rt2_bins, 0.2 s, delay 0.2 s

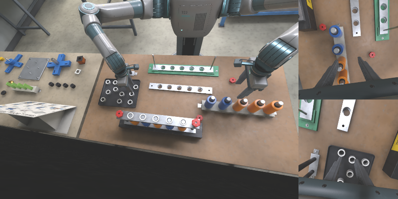R 593 -345 77, -1 0 -100, 99 12 -1, 43. L 600 246 169, -1 -1 -100, -100 -4 1, 68. Base. Camera 964 -33 844, -36 -21 -91, -17 97 -16

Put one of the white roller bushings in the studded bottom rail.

0 130 127 124 127 128 122 169 131 131 126 128 127 127 120 128 128 128
